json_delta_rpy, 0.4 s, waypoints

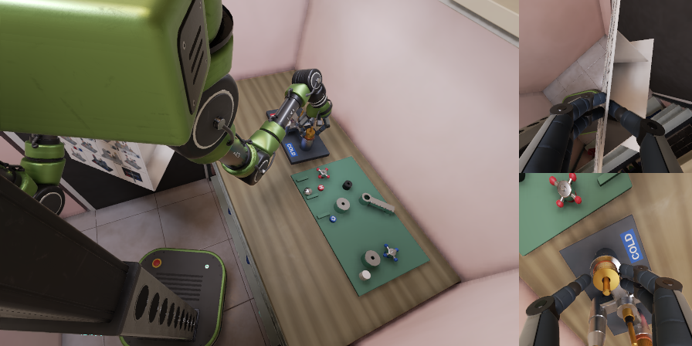R 528 -551 965, -1 0 -100, -2 100 0, 39, tips 0 -29 145, 12 27 146, -12 28 146. L 406 223 1072, -4 29 -96, 94 -32 -13, 0, tips 0 7 144, 12 -6 146, -12 -7 146. Base. Camera -175 -321 1671, 56 -4 -82, 5 -100 8

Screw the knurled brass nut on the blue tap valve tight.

{"right": {"position": {"x": -0.2, "y": -0.2, "z": 0.2}, "rotation": {"roll": -0.1, "pitch": -0.4, "yaw": 36.3}, "grip": 0.24, "thumb": {"thumb_x": 0.0, "thumb_y": 5.0, "thumb_z": 0.0}, "index": {"index_x": 0.0, "index_y": -4.0, "index_z": 0.0}, "middle": {"middle_x": 0.0, "middle_y": -5.0, "middle_z": 0.0}}, "left": {"position": {"x": 0.2, "y": -0.5, "z": 1.1}, "rotation": {"roll": 0.0, "pitch": -0.1, "yaw": 0.0}, "thumb": {"thumb_x": 0.0, "thumb_y": -24.6, "thumb_z": -14.6}, "index": {"index_x": 0.0, "index_y": 23.9, "index_z": -14.9}, "middle": {"middle_x": 0.0, "middle_y": 23.5, "middle_z": -13.5}}}
